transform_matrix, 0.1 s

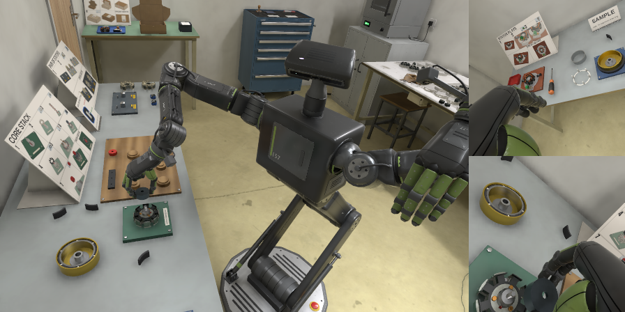R 493 -241 99, 0 0 -100, 91 -42 0, 35, tips 15 21 125, 24 71 125, 6 71 125, -10 43 56, -22 41 51. L 282 404 438, 0 0 -100, -100 0 0, 96, tips 15 12 123, 21 -106 124, 4 -106 125, -13 -107 122, -28 -104 102. Base. Camera 804 495 774, -57 -60 -56, -76 65 7
right matrix: 0.423 0.906 -0.004 0.493 0.906 -0.423 -0.002 -0.241 -0.004 -0.003 -1.000 0.099; gripper: 0.035; thumb: 0.015 0.021 0.125; index: 0.024 0.071 0.125; middle: 0.006 0.071 0.125; ring: -0.010 0.043 0.056; little: -0.022 0.041 0.051
left matrix: 0.001 -1.000 0.000 0.282 -1.000 -0.001 0.000 0.404 0.000 0.000 -1.000 0.438; gripper: 0.096; thumb: 0.015 0.012 0.123; index: 0.021 -0.106 0.124; middle: 0.004 -0.106 0.125; ring: -0.013 -0.107 0.122; little: -0.028 -0.104 0.102
base: 0.000 0.000 0.000

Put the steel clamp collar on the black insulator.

right matrix: 0.423 0.906 -0.003 0.501 0.906 -0.423 0.001 -0.215 0.000 -0.003 -1.000 0.090; gripper: 0.020; thumb: 0.017 0.041 0.120; index: 0.022 0.061 0.123; middle: 0.006 0.061 0.123; little: -0.021 0.041 0.052
